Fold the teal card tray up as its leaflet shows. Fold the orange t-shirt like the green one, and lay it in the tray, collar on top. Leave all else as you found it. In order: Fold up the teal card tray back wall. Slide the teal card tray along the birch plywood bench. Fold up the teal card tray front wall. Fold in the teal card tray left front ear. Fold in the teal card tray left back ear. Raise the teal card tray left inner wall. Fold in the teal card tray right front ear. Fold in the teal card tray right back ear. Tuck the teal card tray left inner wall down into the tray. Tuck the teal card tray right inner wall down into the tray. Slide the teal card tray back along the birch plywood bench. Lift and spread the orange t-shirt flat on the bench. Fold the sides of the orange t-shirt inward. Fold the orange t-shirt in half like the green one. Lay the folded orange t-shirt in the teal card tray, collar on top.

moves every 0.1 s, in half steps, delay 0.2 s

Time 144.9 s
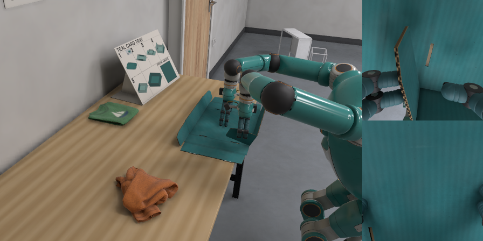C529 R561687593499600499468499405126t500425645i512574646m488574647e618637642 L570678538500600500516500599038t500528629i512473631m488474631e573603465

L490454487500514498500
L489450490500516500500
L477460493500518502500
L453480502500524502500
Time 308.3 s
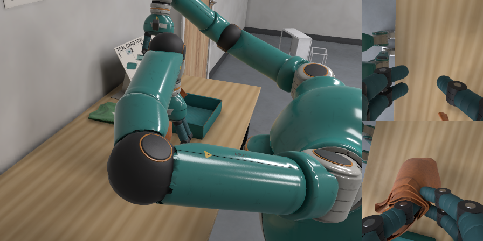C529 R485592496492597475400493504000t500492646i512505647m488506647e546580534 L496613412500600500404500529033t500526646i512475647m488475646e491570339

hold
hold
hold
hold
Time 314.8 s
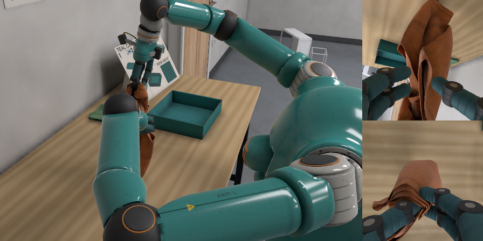C529 R473602480478597514530493595000t500492646i512504647m488506647e539567522 L473622451501563578400506496024t500519643i512478645m488479645e489596334

L500526530
L500524528i500499500
L500514518
L499504506
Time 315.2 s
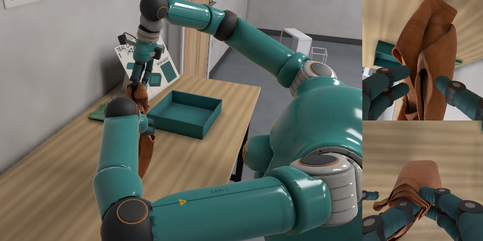C529 R473602480478597514530493595000t500492646i512504647m488506647e539567522 L473628458501563578400506496030t500524645i512477647m488476647e487599340

hold
Lt500496500i500504500m500504500
L500500500i500505500m500505500
Lt500495500i500505500m500505500
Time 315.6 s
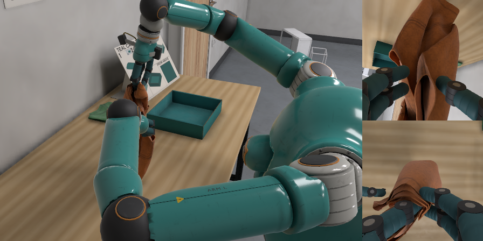C529 R473602480478597514530494595000t500492646i512504647m488506647e539567522 L473630460501563578400506496031t500524645i512477647m488476647e486600342

Lt500495500i500505500m500505500
Lt500495500i500505500m500505500
Lt500495500i500505500m500505500
Lt500495500i500505500m500505500
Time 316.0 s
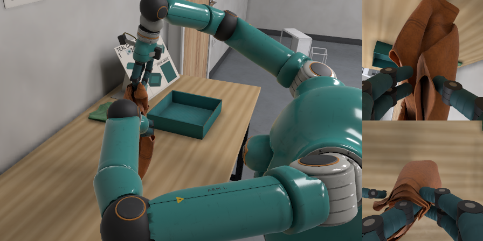C529 R473602480478597514530494595000t500492646i512504647m488506647e539567522 L473630460501563578400506496020t500519645i512482647m488481647e486600342

Lt500496500i500505500m500505500
Lt500495500i500505500m500505500
Lt500495500i500505500m500505500
Li500505500m500505500
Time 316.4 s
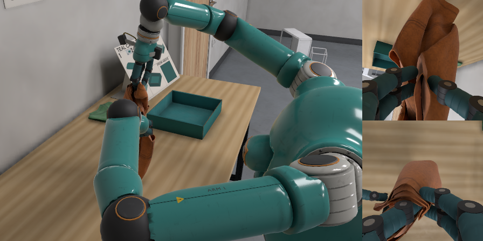C529 R473602480478597514530494595000t500492646i512504647m488506647e539567522 L473630460501563578400506496009t500513645i512487647m488487647e486600342

Lt500495500i500505500m500505500
Lt500495500i500505500m500505500
Li500506500m500506500
Lt500494500i500506500m500506500
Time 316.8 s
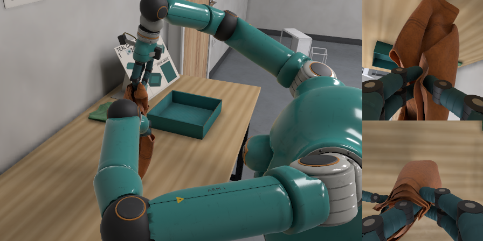C529 R473602480478597514530494595000t500492646i512504647m488506647e539567522 L473630460501563578400506496000t500508645i512493647m488492647e486600342

Lt500497499i500503499m500503499
Lt500484493i500513494m500513494
Lt500472483i500523487m500523487
Lt500466476i500529483m500529483
hold
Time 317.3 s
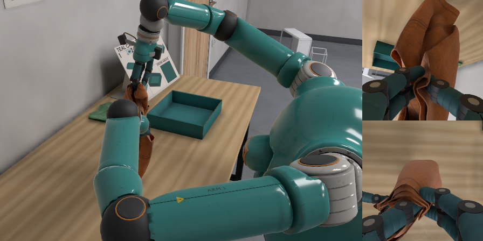C529 R473602480478597514530494595000t500492646i512504647m488506647e539567522 L473630460501563578400506496000t500507647i512495648m488494648e486600342

Lt500467477
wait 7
R500500498 L500478488492504501500
L499454476483510504500
R499498496 L498444469481514506500
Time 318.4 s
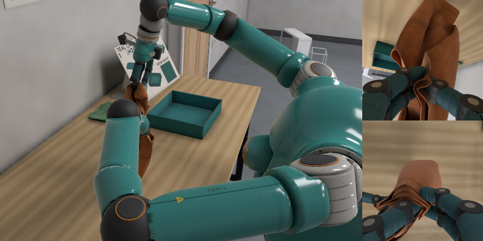C529 R473602480478597514530494595000t500492646i512504647m488506647e539567522 L473630460501563578400506496000t500506646i512496647m488494648e486600342

L500448470479514505500
R498500498 L498446469479512505500
R500500498 L498446471479512505500
R500500498 L500448472479514503500i500526484
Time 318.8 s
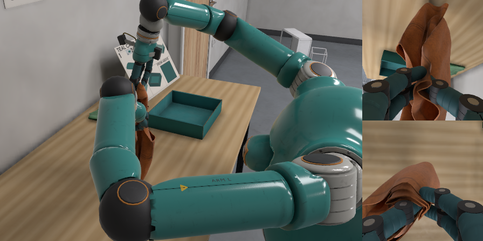C529 R473602480478597514530494595000t500492646i512504647m488506647e539567521 L473620454505573569400503504000t500506646i512497647m488494648e486591343

R498500498t500532479i500474485 L500448472479514503500
Rt500524486i500482490m500482490 L500448472481512506500
Rt500510495i500494496m500493496 L499450474481512506500
Rt500491499i500512499m500510499 L500462482481512504500
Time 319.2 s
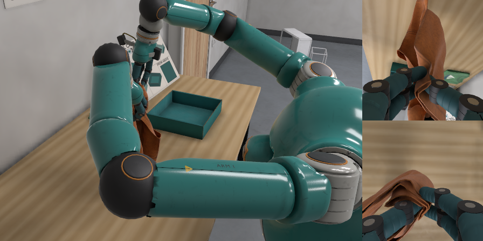C529 R473602479478597514530494595000t500492646i512504647m488506647e539567521 L472608448508582556401501514000t500506646i512497647m488494648e486582346

Rt500498499i500505499m500503499 L499476492483510504500
Rt500489500i500513500m500511500 L499484496485510504500
Rt500493500i500507500m500505500 L501482496485508504500
Rt500484499i500512500m500512500 L501482496485508504500
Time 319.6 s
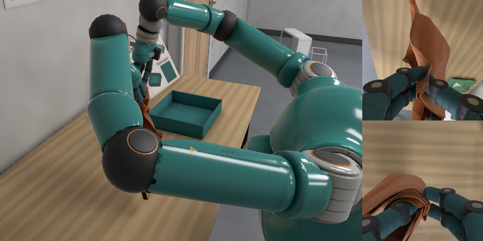C529 R473602479478597514530494595006t500487645i512510646m488512646e538567521 L472600443509589544402499522000t500506646i512497647m488494648e487575351

Rt500496500i500504500m500503500 L501482496485508504500
Rt500491500i500510500m500510500
Rt500490500i500513500m500513500 L500496500498502500500
R500500498t500490500i500512500m500512500
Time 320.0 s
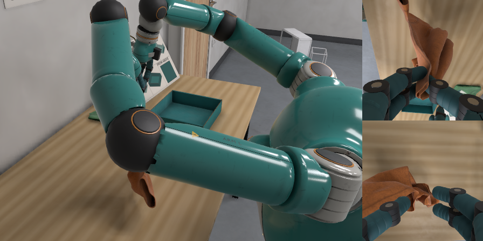C529 R473602479478597514530493595028t500476645i512520646m488520646e538567521 L472596442509594534404499529000t500506646i512497647m488494648e488570357

L500500500
hold
R501496504500496500500 L500500500
R502476516500484500500
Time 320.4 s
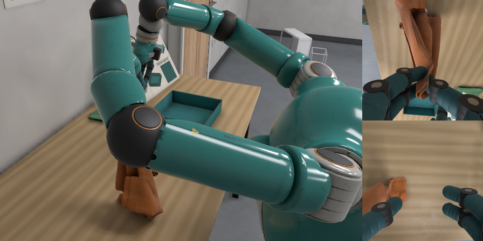C529 R473602479478597514530494595048t500467645i512532646m488532647e538567521 L472596442510594533404500530000t500506646i512497647m488494648e488570358

R502458529500470500500 L500498500
R510464534496466501500 L501492496
R518482533494464503500 L501484492
R522494531491464505500 L499480490
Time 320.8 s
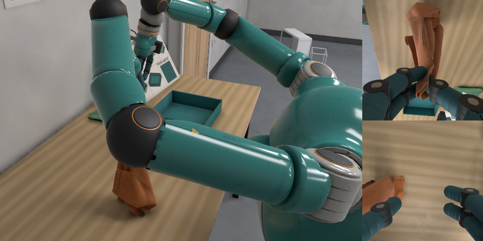C529 R473597482477597511519493598050t500466645i512533646m488533646e541565522 L472596442510594533404500529000t500506646i512497647m488494648e488569358

R522494531491466505500 L499482490
R520494531489466505500 L499482490
R520492531489464505500 L499482490
R520492531492464503500 L499480490
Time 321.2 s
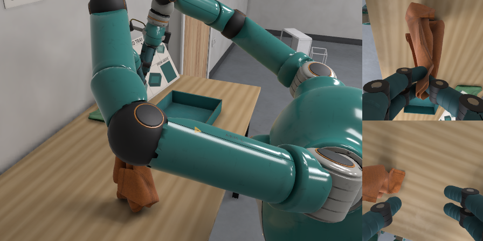C529 R477594489472596499493499600050t500466645i512533646m488533646e548568532 L472592440510594533404500529000t500506646i512497647m488494648e489568357

R522494531492466503500 L499480490
R520494531491466505500 L499482490
R520492533491466505500 L499482490
R520492533491466505500e528506520 L499482490
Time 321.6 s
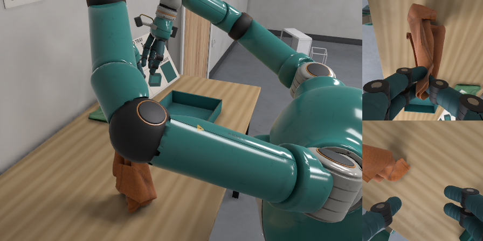C529 R482593495471594484467505594050t500466645i512533646m488533646e556572539 L472588438510594533404500529000t500506646i512497647m488494648e489566356

R520492531492464503500 L499482490
R520494531490464503500 L499480492
R520494531489466505500 L499480492
R518492531491466505500 L499482490
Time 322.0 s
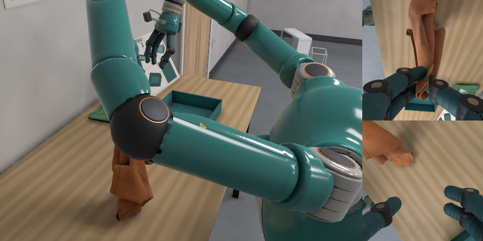C529 R486591502474592471443509582050t500466645i512533646m488533646e562574544 L472584436510594533404500529000t500506646i512497647m488494648e490564355

R520492531491464505500 L499482490
R518494531491464505500 L499482490
R516494528492468503500 L499482490
R512496518496480501500 L501488494
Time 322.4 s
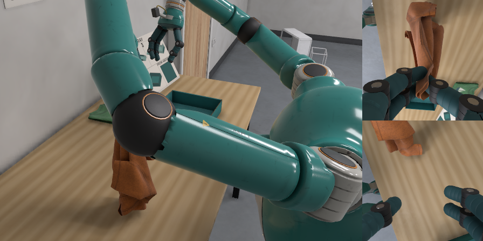C529 R491589508480588458423512563050t500466645i512533646m488533646e565577546 L472580434510594533404500529000t500506646i512497647m488494648e491562355

hold
hold
hold
hold
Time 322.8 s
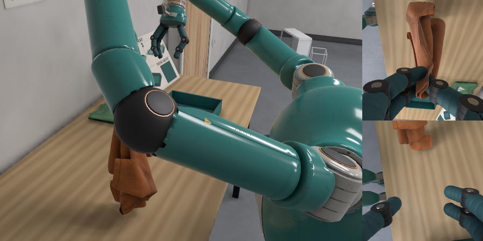C529 R493588512485586452414513550050t500466645i512533646m488533646e565578547 L472578432510594533404500529000t500506646i512497647m488494648e491561355

hold
hold
hold
hold
